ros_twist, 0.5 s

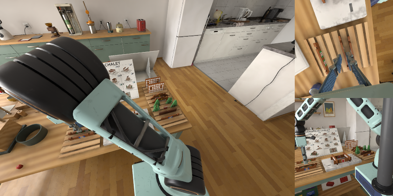R 347 442 869, 0 0 -100, -100 -6 0, 20. Base. Camera -1 118 1387, 68 -15 -72, -21 -98 0

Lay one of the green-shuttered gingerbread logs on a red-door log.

twist: {linear: {x: -0.002, y: 0.002, z: -0.058}, angular: {x: 0.00, y: 0.00, z: 0.00}}
gripper: {position: 0.020}
cmd_vel: {linear: {x: 0.000, y: 0.000}, angular: {z: 0.000}}
